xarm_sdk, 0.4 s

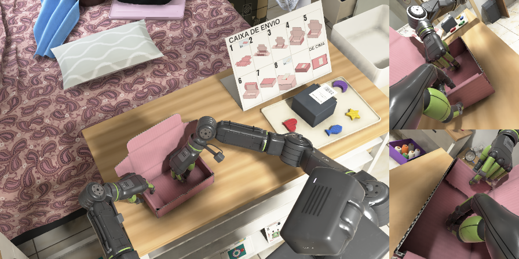R 552 30 17, 1 3 -100, 10 99 3, 0, tips 15 46 123, 24 50 125, 6 50 124, -10 43 56, -22 42 51. L 563 182 49, -1 -25 -97, 3 97 -25, 13, tips 15 -29 124, 15 -71 125, 7 -43 70, -10 -41 63, -21 -40 56. Base. Camera -99 410 1347, 48 -33 -81, -62 -78 -5
right.set_servo_cartesian([551.8, 30.3, 16.6, 178.0, 0.1, 174.4])
right.set_gripper_position(0)
right.move_thumb(15.2, 46.4, 123.1)
right.move_index(24.4, 50.2, 124.8)
right.move_middle(5.8, 50.3, 124.0)
right.move_ring(-10.4, 42.6, 56.0)
right.move_little(-21.9, 41.8, 51.0)
left.set_servo_cartesian([562.6, 182.2, 49.1, -165.7, -0.2, 178.1])
left.set_gripper_position(119)
left.move_thumb(15.3, -28.8, 123.6)
left.move_index(15.2, -71.0, 124.7)
left.move_middle(6.6, -43.4, 70.2)
left.move_ring(-9.7, -41.0, 62.5)
left.move_little(-21.0, -39.7, 56.5)
base.move(0.0, 0.0, 0.0)

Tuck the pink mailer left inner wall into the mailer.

right.set_servo_cartesian([553.8, 30.8, 15.3, 178.0, 0.1, 174.4])
right.move_thumb(17.0, 62.3, 116.5)
right.move_index(21.8, 43.2, 122.0)
right.move_middle(5.3, 43.5, 120.8)
right.move_ring(-10.7, 43.0, 55.8)
right.move_little(-21.5, 41.8, 51.0)
left.set_servo_cartesian([564.4, 181.5, 55.3, -165.8, 0.0, 178.1])
left.set_gripper_position(0)
left.move_thumb(15.3, -31.5, 122.6)
left.move_index(15.7, -63.6, 123.8)
left.move_middle(6.6, -43.4, 70.3)
left.move_ring(-9.7, -41.2, 61.8)
left.move_little(-21.5, -39.7, 55.9)
